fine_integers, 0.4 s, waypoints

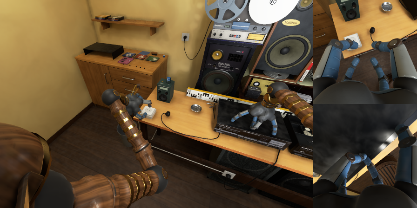R 885 -306 118, 0 0 -100, -100 9 0, 0, tips 0 -6 177, 115 0 177, -2 8 177, -116 0 177. L 701 366 196, 66 -24 -71, 23 -84 50, 62, tips 0 41 179, 40 0 178, 0 -40 179, -41 0 179. Camera 115 32 813, 69 29 -66, 39 -92 0
88481,-30628,11756,21166,-23195,73,0,0,-603,17741,11548,1,17723,-172,769,17682,-11561,3,17685,70058,36639,19646,25172,5591,8924,6190,0,4123,17904,4029,-10,17838,7,-4028,17853,-4072,-7,17900

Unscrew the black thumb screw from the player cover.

88286,-30648,12257,14191,-28029,-1,1435,0,-1985,17845,14080,2,16159,-7,1988,17833,-14126,3,16182,70109,36523,19707,25173,5585,8925,6199,0,4178,17869,4057,-18,17849,61,-4080,17835,-4116,4,17909
